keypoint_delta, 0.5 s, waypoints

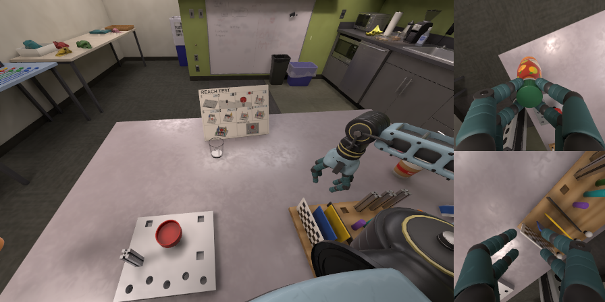R 334 454 316, -1 100 0, 75 1 -67, 36, tips 19 -27 131, 19 26 131, -19 26 131, -19 -26 131. L -613 274 110, 0 100 0, 28 0 96, 16, tips 19 16 130, 19 -16 130, -19 -13 130, -19 12 130. Base. Camera 1420, 0 70 71, 100 0 0

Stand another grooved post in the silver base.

R677512497532500521470500476t500500500i500501500m500500500r500500500 L501498500495500485504500515t499475487i505536475m506528483r506471482 B500500500
